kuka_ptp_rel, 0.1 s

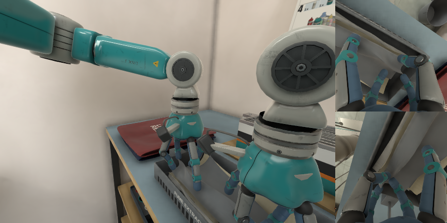R joints 80 10 -76 90 77 -88 131, 358 60 60, 0 0 -100, 80 -60 0, 0, tips 0 -10 121, 75 0 122, 0 3 118, -33 0 123. L joints 71 59 -78 111 -97 77 -150, 423 231 58, 0 -1 -100, -80 60 0, 30, tips 0 25 123, 75 0 122, 0 -18 123, -36 0 123. Torso joints 430. Base. Head 39 15. Camera 150 59 271, 75 61 -26, 63 -78 0

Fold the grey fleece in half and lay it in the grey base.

R: GRIP(20.5)
R: SET_thumb({thumb_x 0.0, thumb_y -2.4, thumb_z 1.0})
L: GRIP(30.2)
